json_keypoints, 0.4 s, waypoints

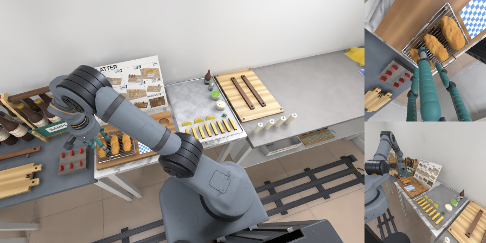R 439 430 81, 0 -1 -100, 0 -100 1, 63. Base. Camera 8 150 803, 53 -15 -84, -27 -96 0
{"arm": {"points": [438.6, 431.0, 200.7, 438.8, 471.7, 80.3, 438.5, 388.2, 81.0]}, "base": [0.0, 0.0, 0.000]}

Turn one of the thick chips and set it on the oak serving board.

{"arm": {"points": [436.6, 396.1, 216.9, 436.7, 422.3, 96.7, 436.5, 367.7, 97.2]}}
